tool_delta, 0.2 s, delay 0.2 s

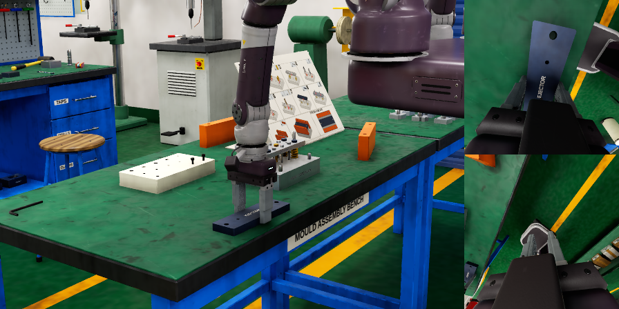R 501 308 1660, -1 100 0, 100 1 9, 26. L 35 473 1348, 0 100 0, 78 0 -63, 58. Base. Camera 487, 0 25 97, 100 2 0

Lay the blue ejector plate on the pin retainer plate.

R500500500500500500500 L514505468500500500490 B500500500
